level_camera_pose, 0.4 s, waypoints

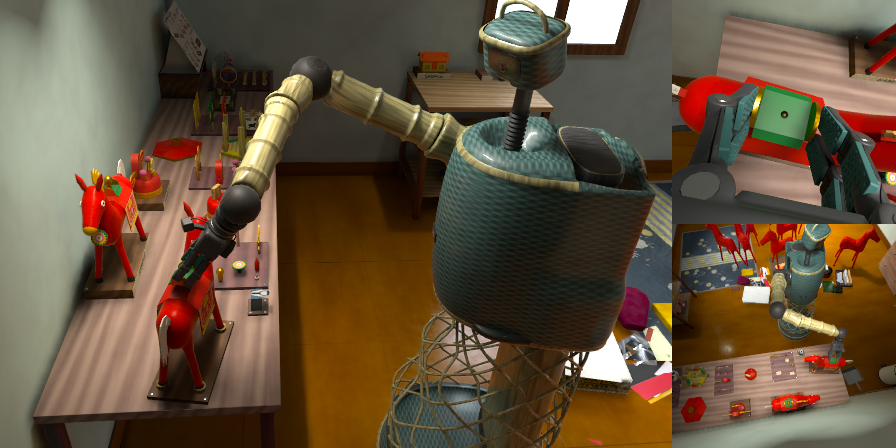R -309 861 1116, -57 82 6, 8 -1 100, 60. Base. Camera 1153, 2 54 84, 100 -4 0
R423715529443582506508499600060 B500500500

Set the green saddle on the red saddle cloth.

R422719529443582504507500600058
